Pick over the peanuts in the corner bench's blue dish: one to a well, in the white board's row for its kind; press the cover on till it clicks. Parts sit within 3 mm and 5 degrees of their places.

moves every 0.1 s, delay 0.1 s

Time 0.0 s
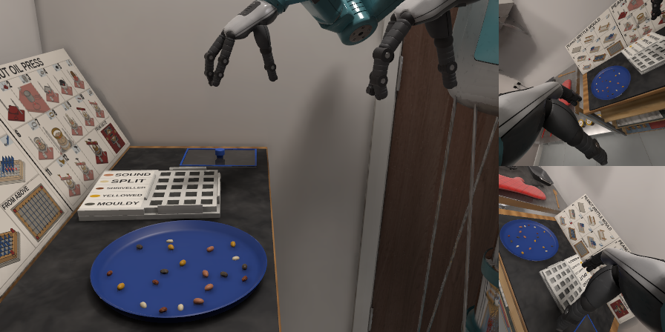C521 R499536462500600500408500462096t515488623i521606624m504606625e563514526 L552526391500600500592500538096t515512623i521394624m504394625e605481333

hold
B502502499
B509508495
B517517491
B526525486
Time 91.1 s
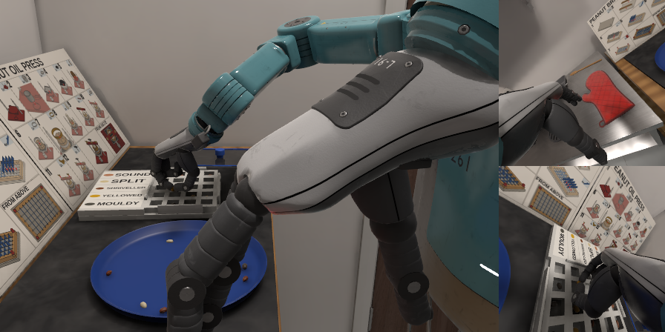C521 R466589450495600503413495548000t518536606i519554607m507544565e530524495 L507540298500600500598500519096t515512623i521394624m504394625e565529249

R500504499
R500508499t500502499i500497499
Rt500501500i500499500
Rt500499500i500501500
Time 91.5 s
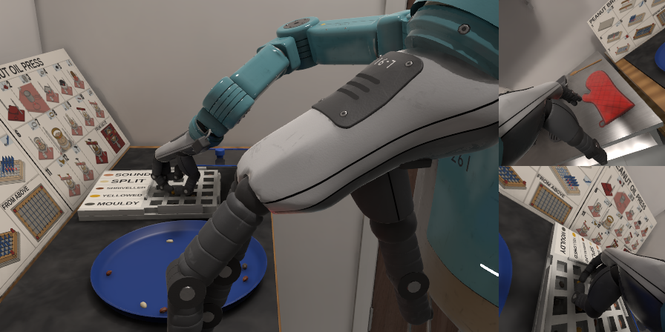C521 R466591450495600503413495548000t518536606i519554608m507544565e530524495 L507540298500600500598500519096t515512623i521394624m504394625e565529249

Rt500498500i500502500
Rt500497500i500503500
Rt500497500i499506500m500500502
Rm500499505
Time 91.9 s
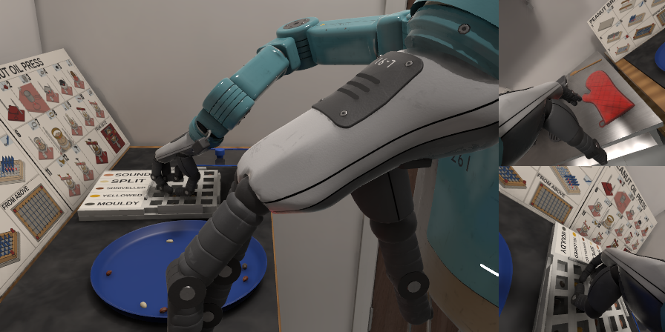C521 R466591450495600503413495549001t518534606i519556608m507544565e530525495 L507540298500600500598500519096t515512623i521394624m504394625e565529249

Rt500500501m500500506
Rm499500506
R500495500m499500504
R500489499500499500500
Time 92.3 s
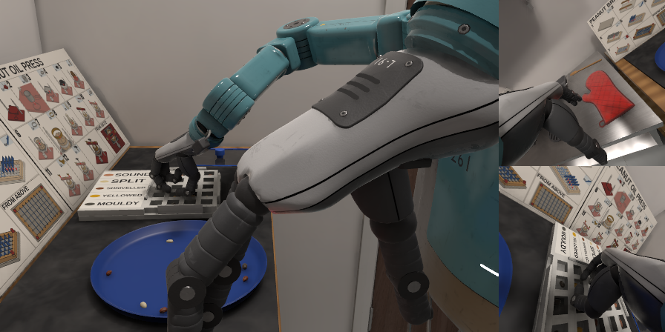C521 R466591450495600503413495549004t518533607i518561608m506544572e530525495 L507540298500600500598500519096t515512623i521394624m504394625e565529249

R502486491500495500500m500500502
R504486480500490500500
R508489462500480500500e492495494
R512493447500472500500e488496491
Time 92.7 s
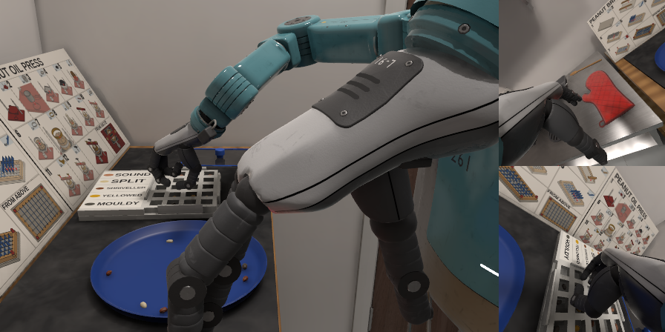C521 R467585444495600502408494539004t518534607i518561608m506543574e530523495 L507540298500600500598500519096t515512623i521394624m504394625e565529249

R514495439500468500500e484499486
R514496438500467500500e482500483
R514498438499467500500e481501481
R514500438499467499500e480501479
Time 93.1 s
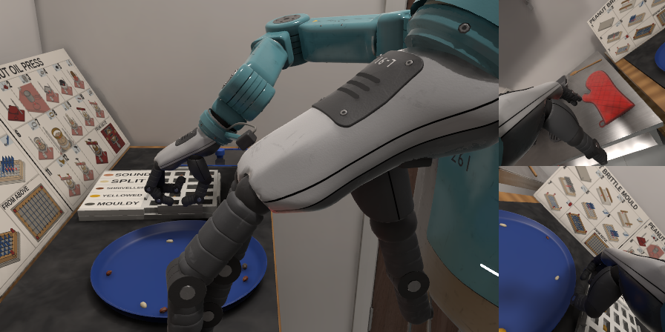C521 R472583418494600500400494493004t518534607i518561608m506543574e523522490 L507540298500600500598500519096t515512623i521394624m504394625e565528249

R514501438500467499500e478501474
R514502438500467500500e477500470
R515505438499467500500e478502468
R514507441499469500500e479502465
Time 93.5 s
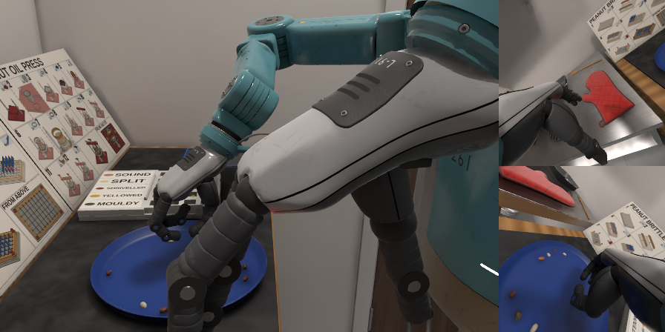C521 R478584391495600498415495447004t518534607i518561608m506543574e514523479 L507540298500600500598500519096t515512623i521394624m504394625e565528249

R510515454499476500500
R506521470499484500500
R503517487
R501507496499498500500
